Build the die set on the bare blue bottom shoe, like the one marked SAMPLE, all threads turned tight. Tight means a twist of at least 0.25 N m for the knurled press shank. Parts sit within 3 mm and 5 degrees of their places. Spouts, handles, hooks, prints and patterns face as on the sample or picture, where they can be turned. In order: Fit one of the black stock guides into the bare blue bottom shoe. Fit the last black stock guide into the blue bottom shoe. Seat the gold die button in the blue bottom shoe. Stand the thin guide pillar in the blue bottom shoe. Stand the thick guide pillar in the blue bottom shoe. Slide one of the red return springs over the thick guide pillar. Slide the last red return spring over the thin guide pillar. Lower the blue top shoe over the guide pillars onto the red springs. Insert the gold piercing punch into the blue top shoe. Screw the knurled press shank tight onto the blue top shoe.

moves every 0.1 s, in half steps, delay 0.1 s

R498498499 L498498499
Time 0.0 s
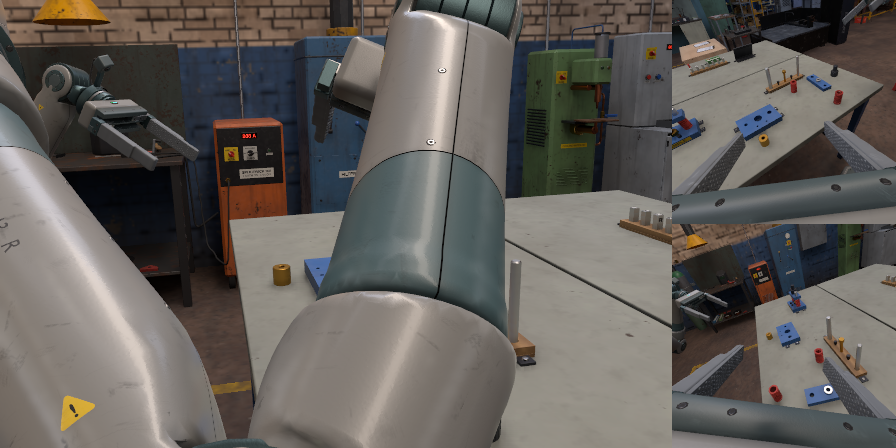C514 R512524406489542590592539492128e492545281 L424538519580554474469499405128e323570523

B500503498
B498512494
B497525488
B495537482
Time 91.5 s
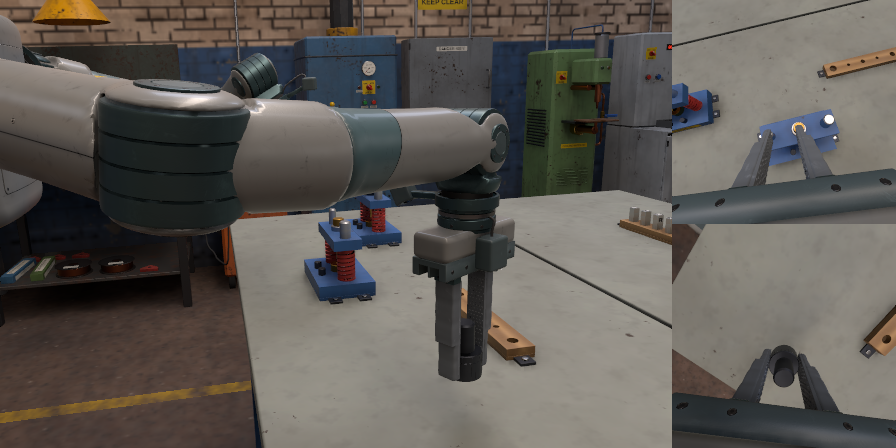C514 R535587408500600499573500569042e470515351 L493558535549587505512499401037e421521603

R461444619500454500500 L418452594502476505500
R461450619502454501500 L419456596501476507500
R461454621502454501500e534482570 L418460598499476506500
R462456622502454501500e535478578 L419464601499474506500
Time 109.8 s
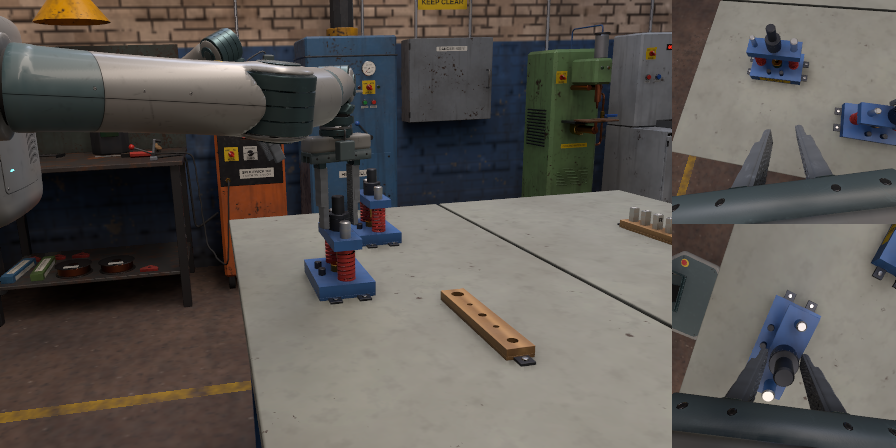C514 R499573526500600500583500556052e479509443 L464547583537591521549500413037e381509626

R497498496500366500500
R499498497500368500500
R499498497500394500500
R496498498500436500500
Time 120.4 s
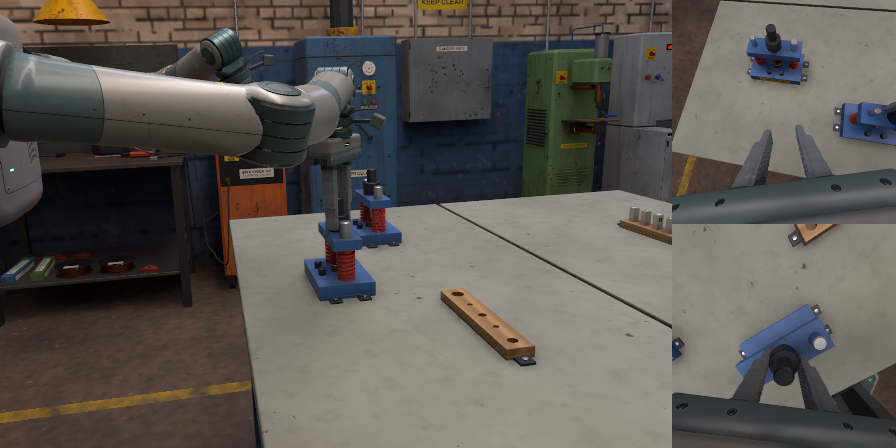C514 R499574526500600500446500416042e477517444 L464547583537591521549500413037e381509626

R499498497500560500500
R499498497500544500500
R499496497500534500500
R499496497500528500500
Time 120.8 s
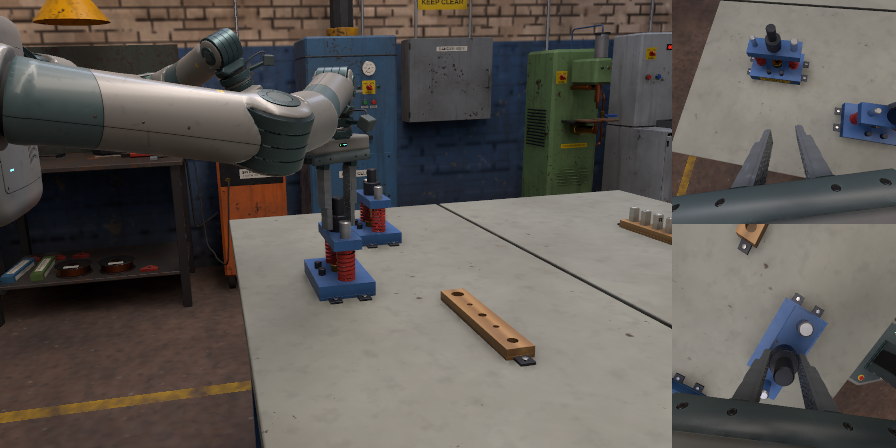C514 R499574526500600500416500445042e477520445 L464547583537591521549500413037e381509626

hold
hold
R498496495500506500500
hold
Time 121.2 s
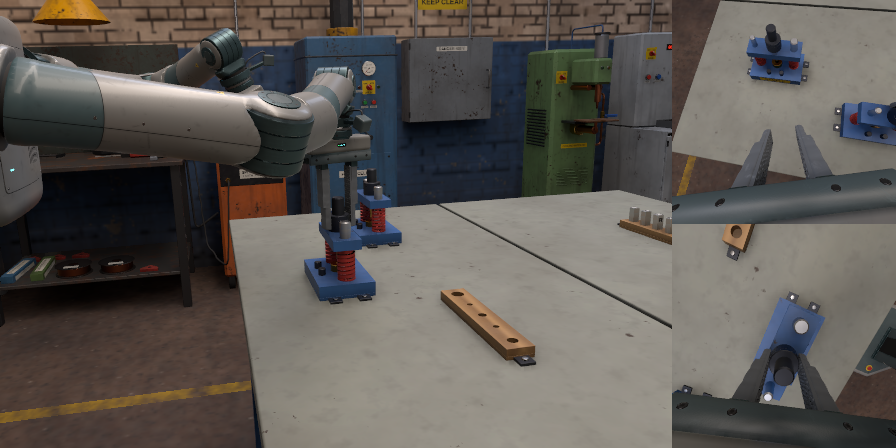C514 R499574527500600500411500454042e477520445 L464547584537591521549500413037e381509626

hold
hold
R497496496500508500500
R497496496500510500500
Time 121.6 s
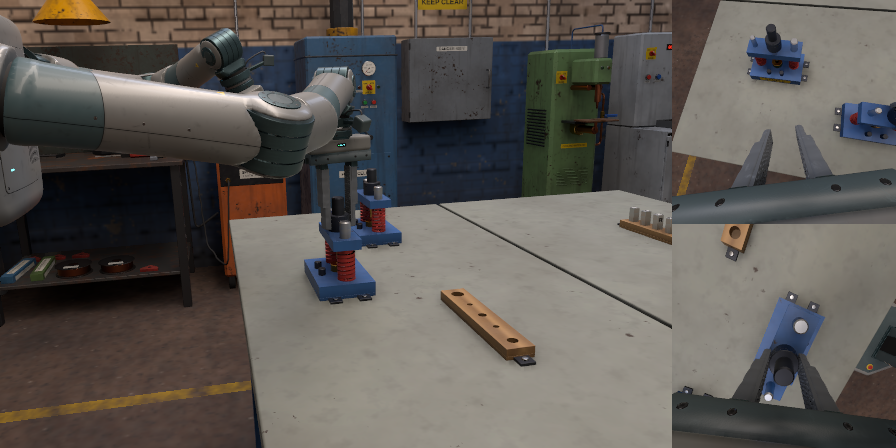C514 R499574527500600500411500455042e477520445 L464547584537591521549500413037e381509626

R499496497500512500500
R500496496500512500500
hold
hold
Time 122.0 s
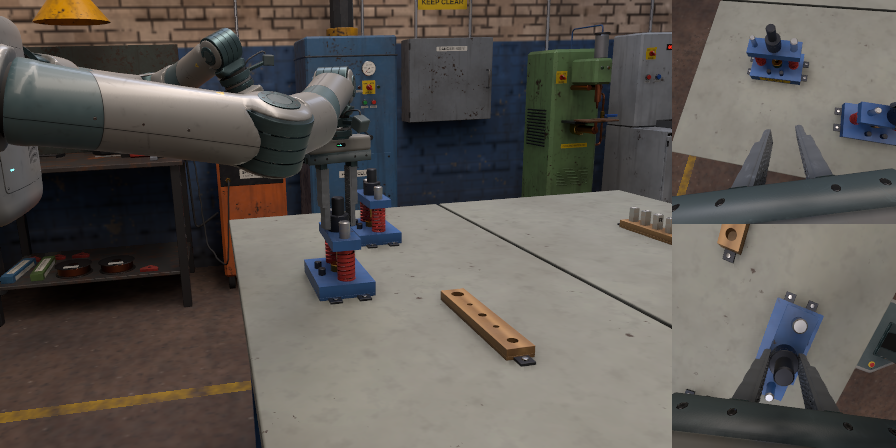C514 R499574527500600500409500458042e476520445 L464547583537591521549500413037e381509626

hold
R500496496500506500514
hold
hold
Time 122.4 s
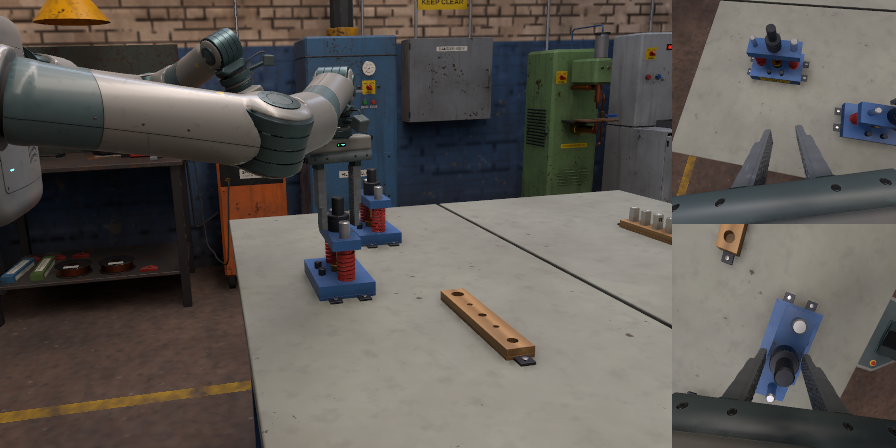C514 R499573526501600500408500460056e477520445 L464547583537591521549500413037e381509626

hold
R496496500
R496480498
R496460498
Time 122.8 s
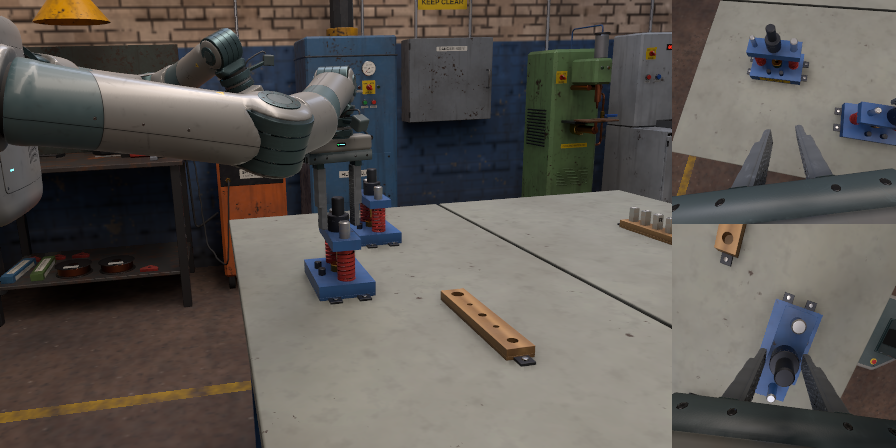C514 R499573526500600500408500462056e476520445 L464547583537591521549500413037e381509626

R499428497e506448505
R497402496e510418503
R493384492e513392495
R482384482e515386483
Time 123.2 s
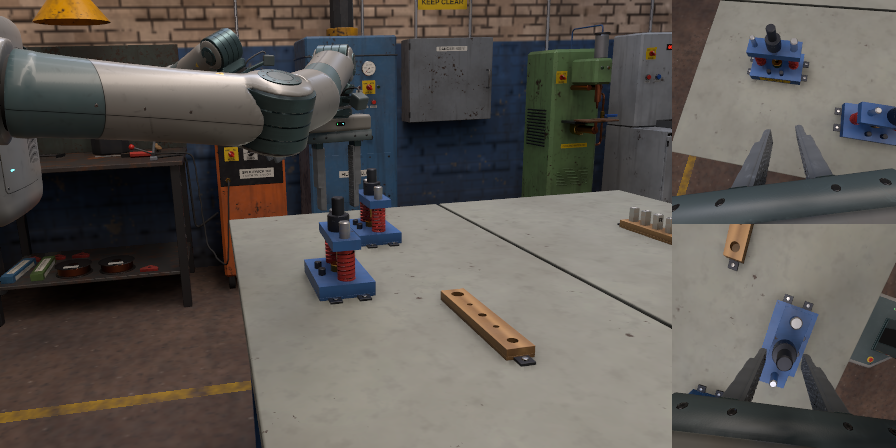C514 R499561526501600500408500461056e478513445 L464547583537591521549500413037e381509626

R461404461e518400455
R441428440e521414430
R422454424e521428417
R417468419e517444419
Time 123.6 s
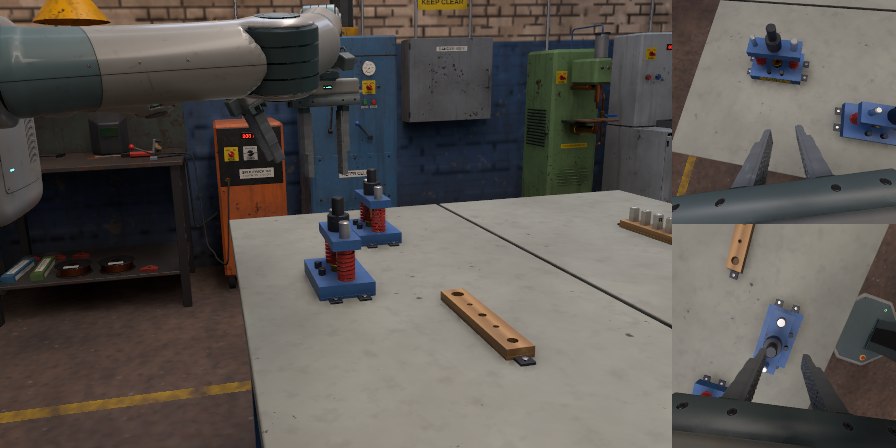C514 R493546520501600500408501461056e481495438 L464547584537591521549500413037e381509626

R427478431
R442486445e507474454
R465490467
hold
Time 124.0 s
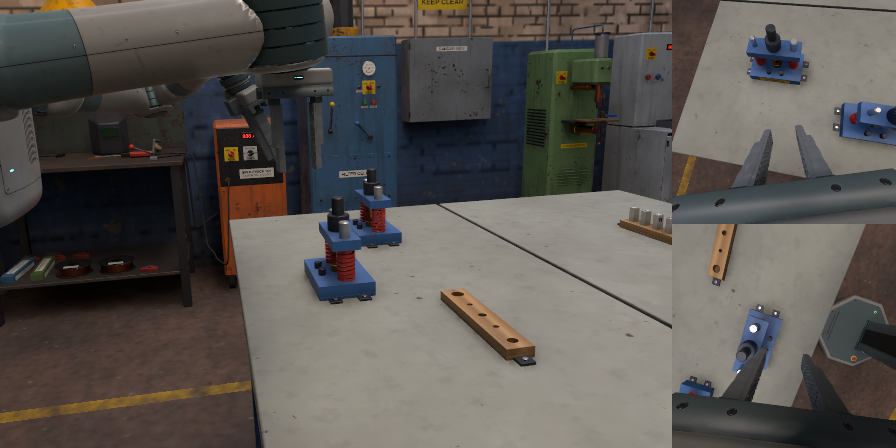C514 R481542509501600500408501461056e484487426 L464547583537591521549500413037e381509626

hold
hold
hold
hold
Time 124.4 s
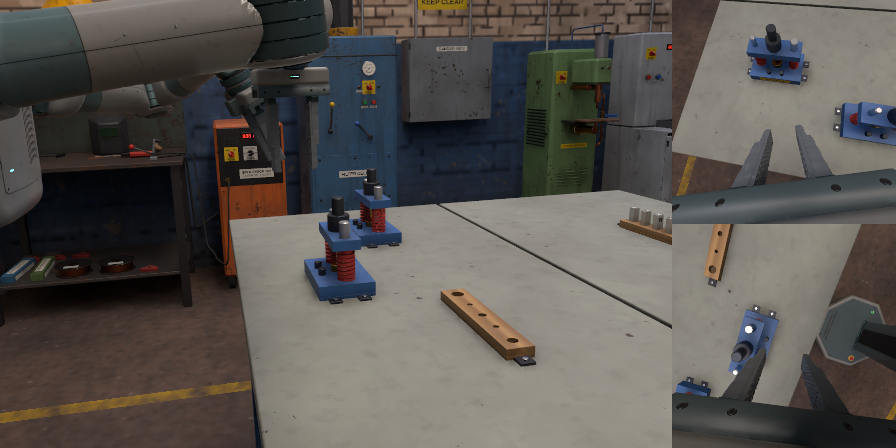C514 R480542508501600500408500462056e484486424 L464547584537591521549500413037e381509626

hold
hold
hold
hold
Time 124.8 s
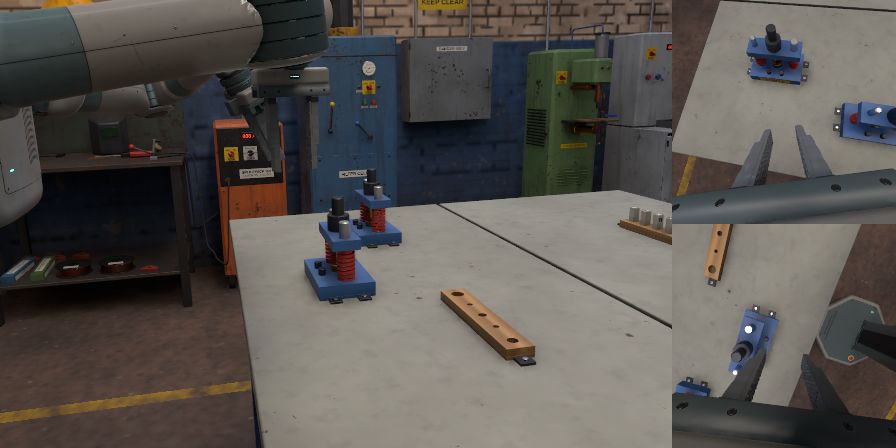C514 R480542508500600500408500461056e484486424 L464547583537591521549500413037e381509626

hold
hold
hold
hold
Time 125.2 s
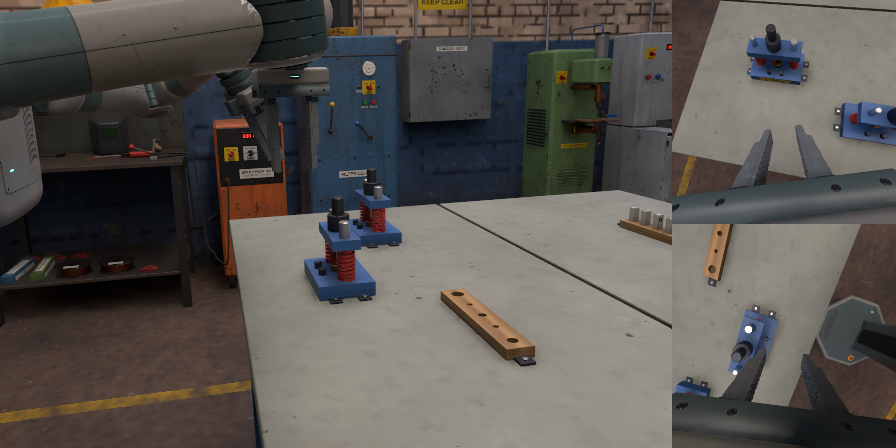C514 R480542508500600500408500461056e484486424 L464547583537591521549500413037e381509626

done
